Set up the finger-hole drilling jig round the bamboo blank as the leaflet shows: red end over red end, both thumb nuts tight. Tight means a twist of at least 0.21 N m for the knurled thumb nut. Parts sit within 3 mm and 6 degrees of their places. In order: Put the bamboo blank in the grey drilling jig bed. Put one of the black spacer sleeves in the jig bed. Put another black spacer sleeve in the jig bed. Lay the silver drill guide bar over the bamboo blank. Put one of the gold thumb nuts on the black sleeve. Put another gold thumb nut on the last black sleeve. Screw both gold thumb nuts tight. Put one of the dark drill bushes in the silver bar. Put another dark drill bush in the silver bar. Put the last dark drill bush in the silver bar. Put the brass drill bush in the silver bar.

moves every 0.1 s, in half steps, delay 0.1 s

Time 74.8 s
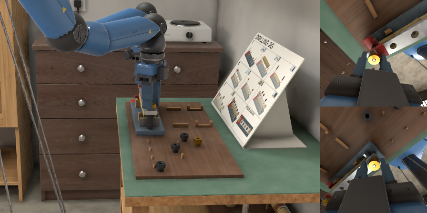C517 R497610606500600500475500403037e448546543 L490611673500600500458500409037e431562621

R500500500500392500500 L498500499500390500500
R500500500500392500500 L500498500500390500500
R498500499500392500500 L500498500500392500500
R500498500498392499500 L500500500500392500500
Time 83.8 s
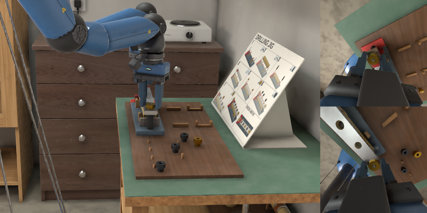C517 R497610606500600500599500485037e448546543 L490611673500600500595500467037e431562620

R500500500500392500500 L500500500500390500500
R500500500500392500500 L500500500500390500500
R500498500500392500500 L500498500500392500500
R500498500500390500500 L500498500500392500500
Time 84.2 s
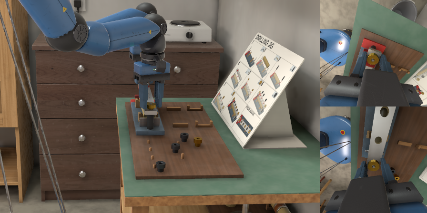C517 R497610606500600500570500571037e448546544 L490611673500600500582500558037e431562621

R500500500500390500500 L500498500500392500500
R500500500500392500500 L498500499500392500500
R500498500500392500500 L498500499501392498500
R500498500500392500500 L500500500501392498500
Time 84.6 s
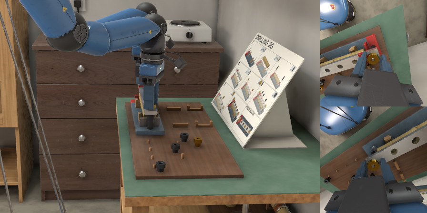C517 R497610606500600500504500600037e448546544 L490611673500600500522500597037e431562620

R498500499500392500500 L500500500500392500500
R498500499500394500500 L500500500500394500500
R500500500500430500500 L500498500500428500500
R500500500500474500500 L500498500500472500500
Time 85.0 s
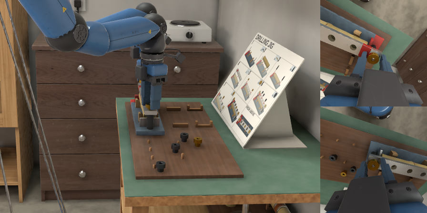C517 R497610606500600500438500578037e448546544 L490611673500600500453500588037e431562621

hold
hold
R500498500500500500482 L498500499500502500483
hold
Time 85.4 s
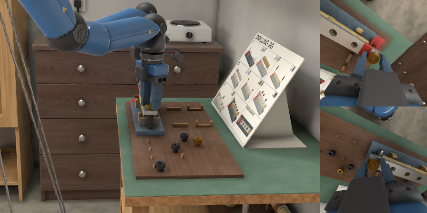C517 R497610606500600500436500577037e448546544 L490611673500600500451500587037e431562621

hold
hold
hold
hold
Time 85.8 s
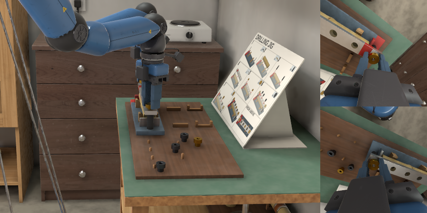C517 R498610606500600499436501577029e448546544 L490611673500600500451500587029e431562620

R499500502500518500500 L500500500500516500500
R499500502500560500500 L500500500500560500500
R499500502503594500500 L500500500500596500500
R499500502501608498500 L500500500500606500500
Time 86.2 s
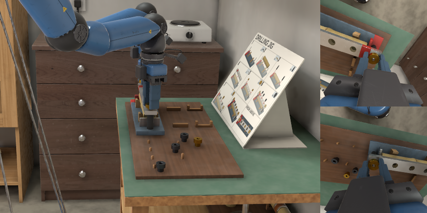C517 R498610606500600500472500596029e448546543 L490611673500600500490500600029e431562620

R499500502500610500500 L500498500500608500500
R499500502502608501500 L500498500500608500500
R499500502502608501500 L499498502500608500500
R498500503500610500500 L500498503500610500500
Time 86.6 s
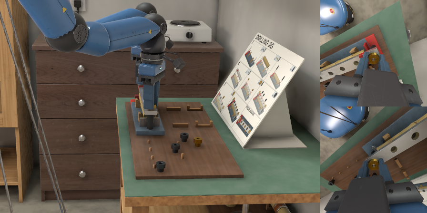C517 R498610606500600500552500585029e448546543 L490611673500600500567500574029e430562620

R498500503501610498500 L500498503500608500500
R498500503501610498500 L500498503500608500500
R499500504502610501500 L500498503500608500500
R500500503502610501500 L500498503500608500500
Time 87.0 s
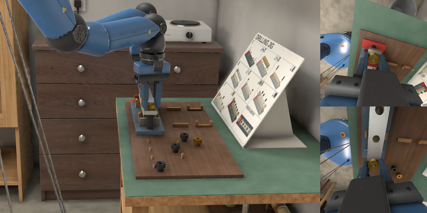C517 R497610606500600499598500518029e448546543 L490611673500600500600500500029e430562620

R500500503501610498500 L502498501500610500500
R500498503501610498500 L502498501500610500500
R500498503501610498500 L500498503500608500500
R500498503501610498500 L500498503500608500500
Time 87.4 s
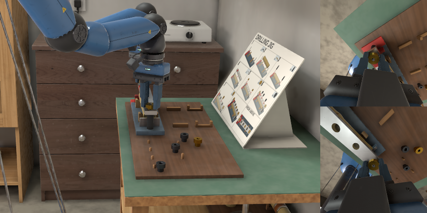C517 R497611606500600499579499439028e448546543 L490611673500600500567500426029e430562620

R500498503501610498500 L502498501500608500500
R500498503501608498500 L502498501500608500500
R500498503501608498500 L502498501500608500500
R500498503501610498500 L502498501500610500500
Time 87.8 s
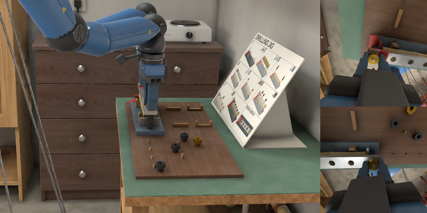C517 R497611606500600500508499400028e448546543 L490611673500600500490500401029e430562620

R500498503501608498500 L502498501500610500500
R500498503501608498500 L502498501500608500500
R500498503500608500500 L502498501498608499500
R502498501503608500500 L502498501498610499500
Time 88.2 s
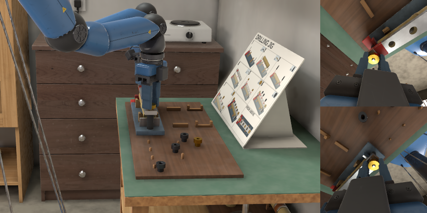C517 R497611606500600499431500427028e448546544 L490611673500600500419500441029e431562620

R502498501501610498500 L502498501500610500500
R502498501500610500500 L502498501500608500500
R500498500501608498500 L502498501500608500500
R500498500501608498500 L500498500500608500500
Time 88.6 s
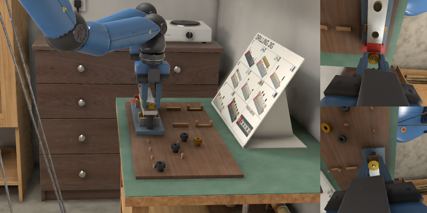C517 R497611606500600500400500503028e448546543 L490611673500600500402500521029e431562621

R500498500500592500500 L500496500500590500500
R500498500500548500500 L500496500500548500500
L500496500500514500500
R499498502500502500500
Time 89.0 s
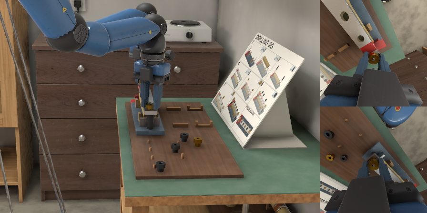C517 R497611606500600500410500544028e448546543 L490611673500600500419500559029e431562621

hold
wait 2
R499498502500500500510 L500496500500500500510
R499498502500500500509 L500496500500500500508
hold
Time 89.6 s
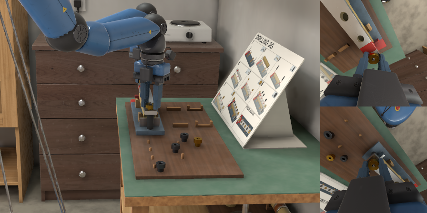C517 R497611606500600499410500544030e448546544 L490611673500600500419500559029e431562621

hold
R500500497500496500500 L498500499500498500500
R501500498500464500500 L498502499500464500500
R500500500500424500500 L500500500500424500500
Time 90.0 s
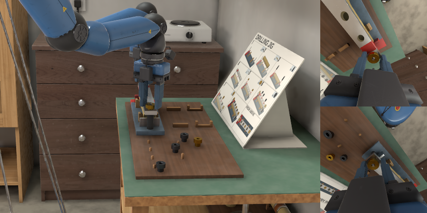C517 R497610606500600500408500539037e448546544 L490611673500600500417500555037e431562621

R500500500500404500500 L500500500500404500500
R498500499500398500500 L500500500500398500500
R498498499500398500500 L498500499500398500500
R500498500500398500500 L498498499500400500500
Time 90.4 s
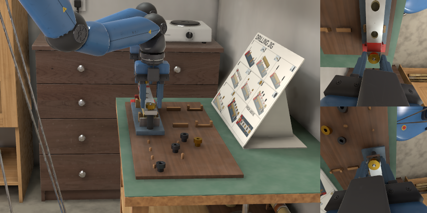C517 R497610606500600500409500459037e448546543 L490611673500600500403500476037e431562621

R500500500500398500500 L500498500500400500500
R500500500500398500500 L500500500500398500500
R500500500499400502500 L500500500500398500500
R500500500499398502500 L498500499500398500500
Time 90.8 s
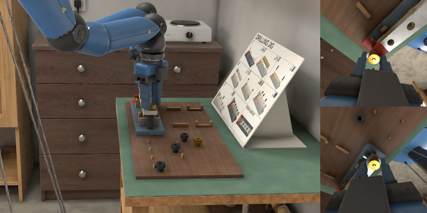C517 R497610606500600500456500410037e448546543 L490611673500600500440500420037e431562621

R500498500500398500500 L500500500500398500500
R498498499500398500500 L500500500500398500500
R498500499500398500500 L500498500500400500500
R500500500500402500500 L500498500500402500500
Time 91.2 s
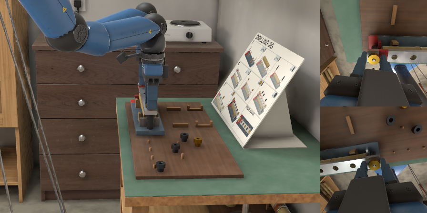C517 R497610606500600500533500405037e448546543 L490611673500600500514500401037e431562620

R500500500500434500500 L500500500500434500500
L498500499500474500500
R500500500500496500500
hold
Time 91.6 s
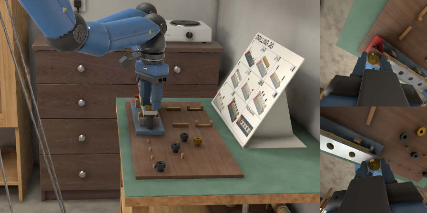C517 R497611606500600500566500425037e448546543 L490611673500600501552501414037e431562620

R500498500500500500482 L500500500498502499482
hold
L500498500500500500500
hold
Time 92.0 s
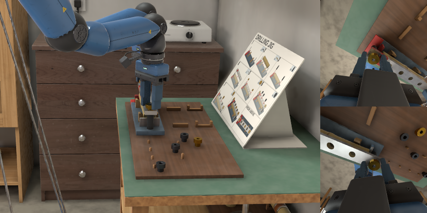C517 R498610606500600500567500425030e448546543 L490611673500600500551500414037e431562621

hold
hold
R497500500500504500500 L500500500500502500500
R497500500500534500500 L500500500500532500500
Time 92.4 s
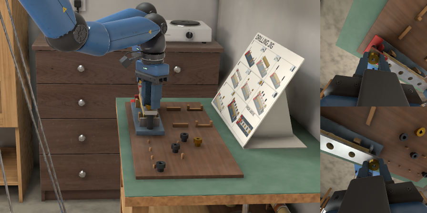C517 R498610606500600500566500425029e448546543 L490611673500600500551500414029e431562621

R497500500500572500500 L500500500500572500500
R497500500500590500500 L500500500500592500500
R499500502500594500500 L500500500500594500500
R499500502500596500500 L500500500500594500500
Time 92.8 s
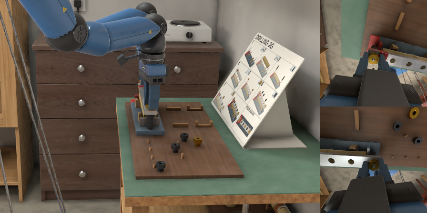C517 R498610606500600500518500402029e448546543 L490611673500600500499500400029e431562621

R499500502500596500500 L499498502500596500500
R499500502500596500500 L499498502500596500500
R498500503500596500500 L499498502500594500500
R498500503500598500500 L500498503500594500500
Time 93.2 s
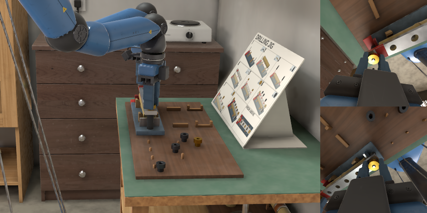C517 R498610606500600500440500420029e448546543 L490611673500600500426500433029e431562620

R498500503501598498500 L500498503500596500500
R498498503501596498500 L500498503500596500500
R499498504500596500500 L500498503500594500500
R500498503500596500500 L500498503500594500500
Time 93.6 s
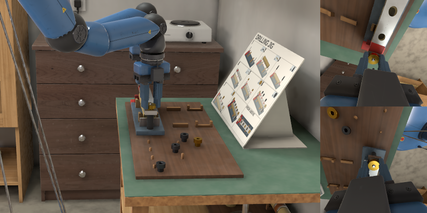C517 R497610606500600500404500472029e448546544 L490611673500600500400500490029e431562621

R500498500501592498500 L500498503501594498500
R500498500501564498500 L500498500501564498500
R500500500500528500500 L500498497500526500500
hold
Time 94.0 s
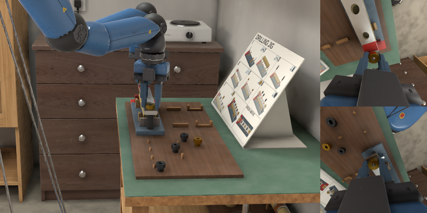C517 R497610606500600500403500526029e448546544 L490611674500600500410500543029e431562621

hold
R498500499500520500500 L498500499500522500500
R498500499500536500500 L500500497500538500500
R498500499500526500500 L498498499500528500500
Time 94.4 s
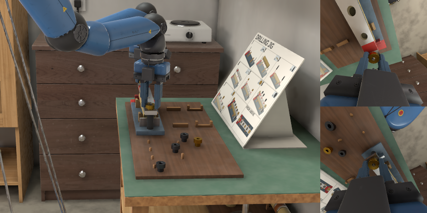C517 R498610606500600500407500536029e448546544 L490611673500600501415500553029e430562620

R498500499500510500500 L500498500
hold
hold
R500500500500500500517 L500498500500500500513
hold
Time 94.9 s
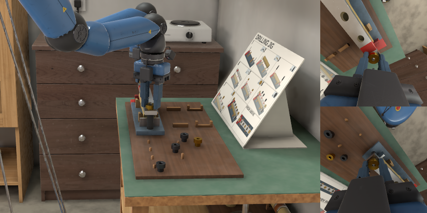C517 R498610606500600500410500543029e448546544 L490611673500600500419500559029e430562620

hold
hold
R500498500 L500500500
hold
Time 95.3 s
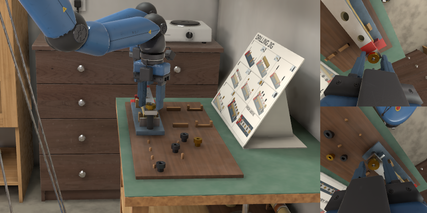C517 R497610606500600500410500543046e448546544 L490611673500600500419500559042e431562620

R498490499 L498490499
R498474499 L498474499
R494468484500492500500 L505466486500498500500
R484474460500478500500 L515470464500492500500
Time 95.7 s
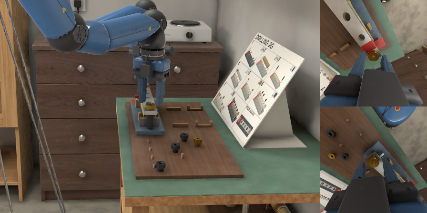C517 R497606605500600500409501541046e447547542 L491606672500600500419500558042e431562620

R474484433500466500500 L524484439500484500500
R466490413500456500500 L531496419500478500500
R463492403499450502500 L536502408500476500500
R462494402499450502500 L535506405498474499500
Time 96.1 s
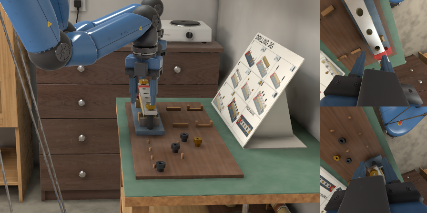C517 R489603585501600500400501506046e438556528 L498605653500600501410500543042e430562616

R463496403499450502500 L537510406497474500500
R463496403499448502500 L539510407497474500500
R462496402500448500500 L539510407500474500500
R462496402498448499500 L537508406500474500500
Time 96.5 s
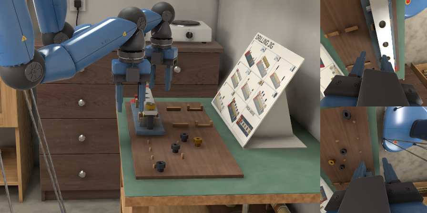C517 R482602566500600501404501472046e426562511 L506607635499600501404499527042e430563612

R462496402497448500500 L538508404498474499500
R462496402499450502500 L537508406498476499500
R462496402499450502500 L537510406498476499500
R463496403497448500500 L539510407498474499500
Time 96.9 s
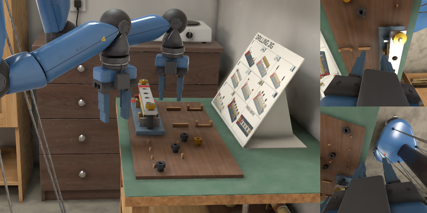C517 R474601544500600501422500437046e411563498 L514609614500600501400500507042e435562609

R463494403498448499500 L537516409498474499500
R462494402498450499500 L537524413498476499500
R462496402497450500500 L526532432500482500500
R463496403497448500500 L516536460500490500500
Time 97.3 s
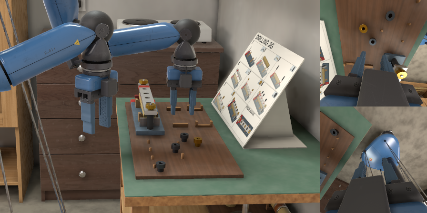C517 R465599519500600500457500410046e394561492 L522615594500600501401500489042e442560605

R463496403500448500500 L510530483498496499500
R462496405498450499500
R467500415497456500500 L499502502
R475504435497466500500
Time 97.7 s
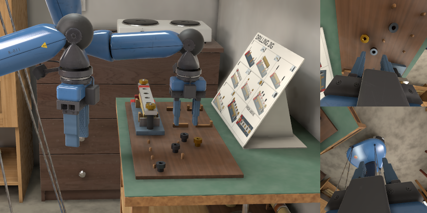C517 R457599500500600501491501400046e380556500 L522618593500600500401500488042e443560605

R484506460497478500500 L500500500
R494504481
hold
hold
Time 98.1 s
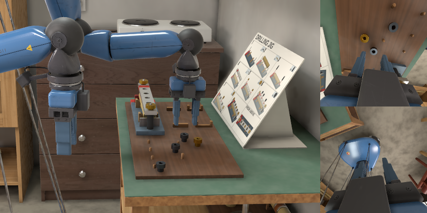C517 R456599497500600500498500400046e378556505 L523618593500600500401500488042e443560605

hold
L500520500
L500542500
L500546500
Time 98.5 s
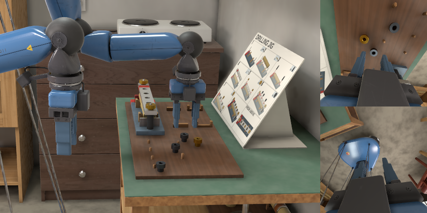C517 R456599497500600500498500400046e378556505 L522623593500600500401500488042e444560605

L500538500
L500522500
hold
hold
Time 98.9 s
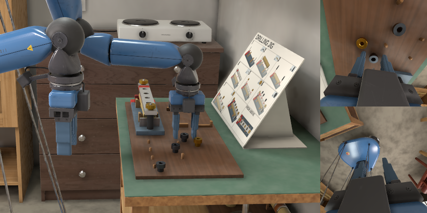C517 R456599497500600500497500400046e378556505 L523628593500600500401500488042e444559605

hold
L500498500500498500460
L500500500500498500460
L500500500500500500460
L498500499500500500463
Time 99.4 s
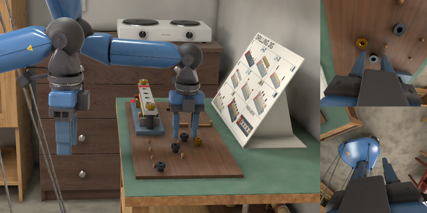C517 R456599497500600500497500400046e378556505 L523628593500600500401500487030e444559605

hold
L500498500
L500494500
L500478500
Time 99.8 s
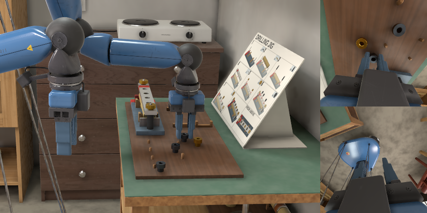C517 R456599497500600500497500400046e378556505 L522628593500600500401500487023e444559605

L499456502
L495436511
L487428522
L474438543
